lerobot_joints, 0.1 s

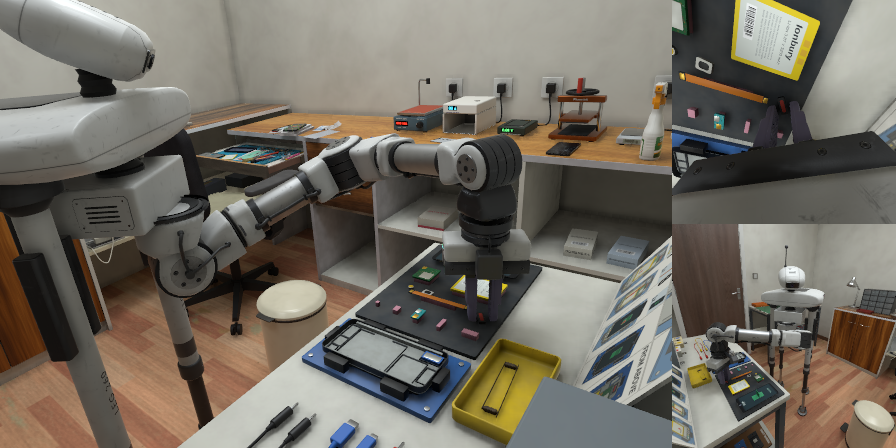R joints -33 109 80 91 71 99 32, 743 -140 24, 0 0 -100, 100 -6 0, 18. Torso joints 380. Base. Camera 601 -732 419, -9 92 -38, 99 7 -9
{"j1.pos": -32.8, "j2.pos": 108.7, "j3.pos": 80.3, "j4.pos": 91.2, "j5.pos": 71.1, "j6.pos": 98.9, "j7.pos": 32.0, "grip.pos": 17, "t1.pos": 379.6, "forward.pos": 0.0, "left.pos": 0.0, "turn_left.pos": 0.0}

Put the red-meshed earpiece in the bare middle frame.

{"j1.pos": -32.9, "j2.pos": 108.4, "j3.pos": 80.5, "j4.pos": 91.4, "j5.pos": 71.3, "j6.pos": 98.7, "j7.pos": 32.0, "grip.pos": 17, "t1.pos": 379.7, "forward.pos": -0.1, "left.pos": 0.1, "turn_left.pos": 0.0}
